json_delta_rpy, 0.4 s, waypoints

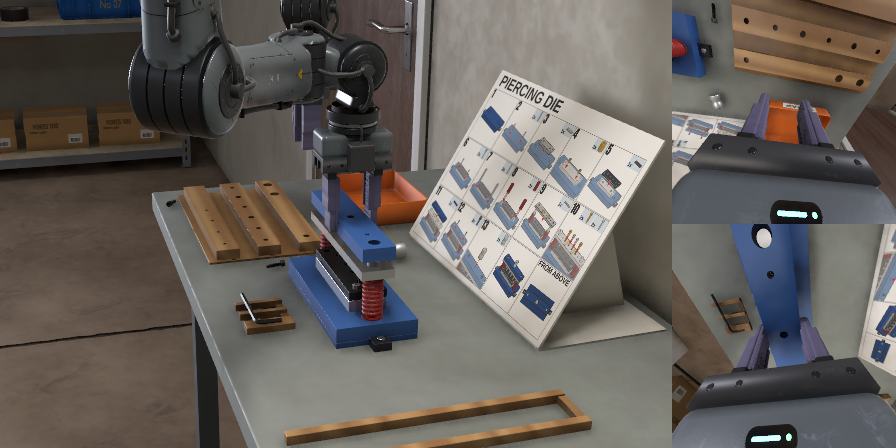R 299 7 129, 0 -1 -100, 100 0 0, 44. L 322 313 154, 0 0 -100, 0 100 0, 40. Base. Camera -103 -1207 605, 28 89 -35, 96 -29 1

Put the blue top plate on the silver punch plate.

{"right": {"position": {"x": 0.7, "y": 0.3, "z": -6.9}, "grip": 0.36}, "left": {"position": {"x": 0.3, "y": 0.1, "z": 0.1}}}
